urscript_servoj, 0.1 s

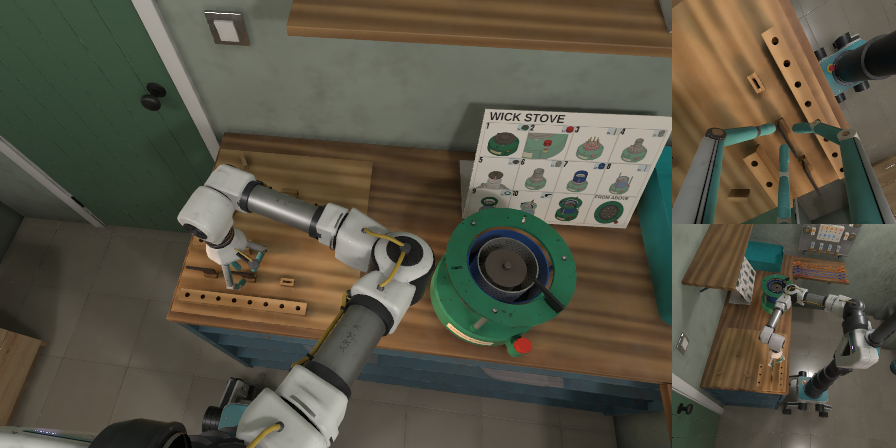R joints 73 31 -86 104 -106 90 133, 422 -24 938, -1 -1 -100, -51 86 0, 30, tips 0 -22 199, 18 10 199, -19 11 200. Torso joints 458. Base. Camera 109 -331 1893, 44 10 -89, 14 -99 -4
servoj([1.2735, 0.5325, -1.5033, 1.8237, -1.8447, 1.5630, 2.3169])
rq_move(211)
set_thumb([0.000, -0.022, 0.199])
set_index([0.018, 0.010, 0.199])
set_middle([-0.019, 0.011, 0.200])
set_torso([0.458])
set_base([0.000, 0.000, 0.0000])

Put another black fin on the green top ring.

servoj([1.2648, 0.5099, -1.5045, 1.8087, -1.8549, 1.5550, 2.3296])
set_thumb([0.000, -0.021, 0.199])
set_index([0.018, 0.011, 0.199])
set_base([0.000, 0.000, 0.0003])
